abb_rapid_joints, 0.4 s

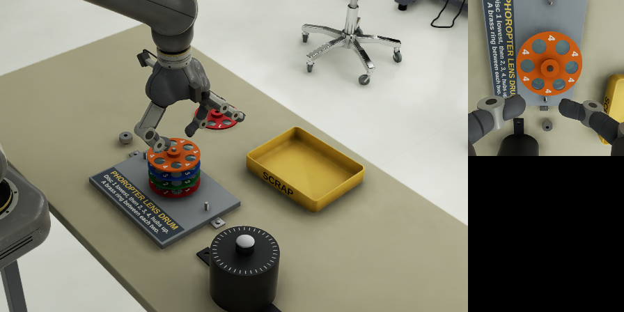R joints 21 -5 -8 124 -19 69 -41, 393 -185 148, 4 -1 -100, 99 -12 4, 37, tips 0 -36 160, 30 123 158, 0 25 160, -30 122 159. Torso joints 656. Camera -417 -1040 1043, 59 52 -62, 68 -73 3
MoveAbsJ [21.4,-4.9,-7.7,123.8,-19.0,68.8,-41.1], vmax, fine, tool0;
g_MoveTo 37.4;
Set_thumb [0.0,-35.9,160.0];
Set_index [30.3,123.3,158.3];
Set_middle [0.0,24.9,160.4];
Set_ring [-30.3,122.4,159.1];
Set_torso [656.0];

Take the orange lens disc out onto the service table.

MoveAbsJ [19.4,-5.4,-5.4,124.8,-18.3,67.8,-36.8], vmax, fine, tool0;
g_MoveTo 31.6;
Set_thumb [0.0,-35.3,159.9];
Set_index [30.3,124.3,157.3];
Set_middle [0.0,21.8,159.4];
Set_ring [-30.3,124.1,156.9];
